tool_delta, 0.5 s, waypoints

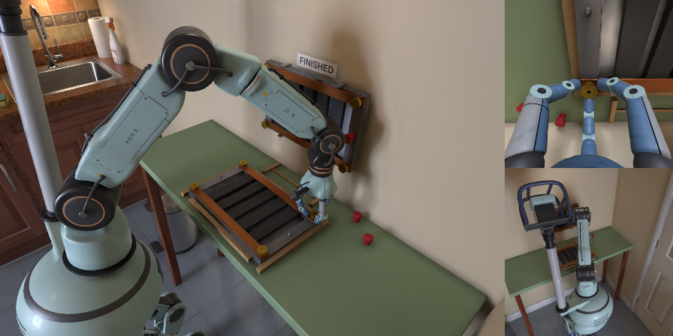R 166 632 640, 1 100 0, -14 0 99, 29, tips 0 -23 146, 20 11 147, -19 11 146. Base. Camera 677, -1 59 80, 100 2 0

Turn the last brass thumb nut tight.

R500500500500500372501t500500500i500500500m499500500 B500500500
